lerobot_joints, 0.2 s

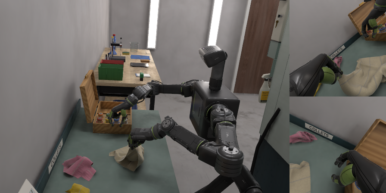R joints 75 35 -72 110 -136 80 -100, 532 -65 112, 8 23 -97, 100 -7 7, 30, tips 15 24 125, 24 69 125, 6 69 126, -10 40 67, -21 39 59. L joints 81 79 -83 138 -136 48 -119, 441 214 141, 31 -18 -93, -90 25 -35, 0, tips 14 -42 124, 23 -45 124, 6 -46 125, -10 -43 56, -22 -42 51. Torso joints 397. Base. Camera 484 1286 792, -7 -93 -35, -100 5 7
{"right_j1.pos": 75.0, "right_j2.pos": 35.0, "right_j3.pos": -72.4, "right_j4.pos": 110.2, "right_j5.pos": -135.7, "right_j6.pos": 80.0, "right_j7.pos": -100.3, "right_grip.pos": 32, "right_thumb_x.pos": 15.1, "right_thumb_y.pos": 24.0, "right_thumb_z.pos": 124.7, "right_index_x.pos": 23.5, "right_index_y.pos": 69.2, "right_index_z.pos": 125.1, "right_middle_x.pos": 6.3, "right_middle_y.pos": 69.4, "right_middle_z.pos": 125.7, "right_ring_x.pos": -9.8, "right_ring_y.pos": 40.2, "right_ring_z.pos": 66.6, "right_little_x.pos": -20.8, "right_little_y.pos": 39.4, "right_little_z.pos": 59.2, "left_j1.pos": 81.4, "left_j2.pos": 79.4, "left_j3.pos": -83.0, "left_j4.pos": 137.6, "left_j5.pos": -136.0, "left_j6.pos": 48.1, "left_j7.pos": -119.1, "left_grip.pos": 0, "left_thumb_x.pos": 14.4, "left_thumb_y.pos": -42.0, "left_thumb_z.pos": 124.0, "left_index_x.pos": 22.6, "left_index_y.pos": -45.2, "left_index_z.pos": 123.9, "left_middle_x.pos": 6.0, "left_middle_y.pos": -46.3, "left_middle_z.pos": 125.3, "left_ring_x.pos": -10.3, "left_ring_y.pos": -42.5, "left_ring_z.pos": 55.9, "left_little_x.pos": -21.9, "left_little_y.pos": -41.9, "left_little_z.pos": 51.0, "t1.pos": 397.1, "forward.pos": 0.0, "left.pos": 0.0, "turn_left.pos": 0.0}

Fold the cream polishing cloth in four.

{"right_j1.pos": 75.0, "right_j2.pos": 35.3, "right_j3.pos": -72.3, "right_j4.pos": 110.3, "right_j5.pos": -135.6, "right_j6.pos": 79.8, "right_j7.pos": -100.5, "right_grip.pos": 31, "right_thumb_x.pos": 15.3, "right_thumb_y.pos": 24.0, "right_thumb_z.pos": 124.7, "right_index_x.pos": 23.5, "right_index_y.pos": 69.2, "right_index_z.pos": 125.1, "right_middle_x.pos": 6.3, "right_middle_y.pos": 69.6, "right_middle_z.pos": 125.8, "right_ring_x.pos": -9.8, "right_ring_y.pos": 40.3, "right_ring_z.pos": 66.7, "right_little_x.pos": -20.6, "right_little_y.pos": 39.5, "right_little_z.pos": 59.2, "left_j1.pos": 81.4, "left_j2.pos": 79.0, "left_j3.pos": -83.0, "left_j4.pos": 137.7, "left_j5.pos": -136.4, "left_j6.pos": 48.4, "left_j7.pos": -118.6, "left_grip.pos": 0, "left_thumb_x.pos": 19.1, "left_thumb_y.pos": -72.7, "left_thumb_z.pos": 107.4, "left_index_x.pos": 18.2, "left_index_y.pos": -31.5, "left_index_z.pos": 117.2, "left_middle_x.pos": 4.1, "left_middle_y.pos": -30.8, "left_middle_z.pos": 115.4, "left_ring_x.pos": -10.6, "left_ring_y.pos": -42.9, "left_ring_z.pos": 55.8, "left_little_x.pos": -21.5, "left_little_y.pos": -41.9, "left_little_z.pos": 51.0, "t1.pos": 397.0, "forward.pos": 0.0, "left.pos": 0.0, "turn_left.pos": 0.0}
